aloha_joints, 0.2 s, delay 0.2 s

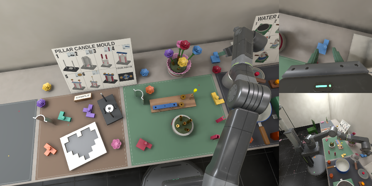R joints 26 76 23 19 65 129, 799 -353 888, 40 14 -91, 33 -94 0, 46. Torso joints 478. Base. Camera 276 182 1775, 36 -1 -93, -14 -99 -4
[0.452, 1.318, 0.395, 0.336, 1.130, 2.257, 0.42, 0.478, 0.000, 0.000, 0.000]

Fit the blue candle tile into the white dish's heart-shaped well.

[0.449, 1.336, 0.383, 0.335, 1.122, 2.258, 0.42, 0.478, 0.000, 0.000, 0.000]
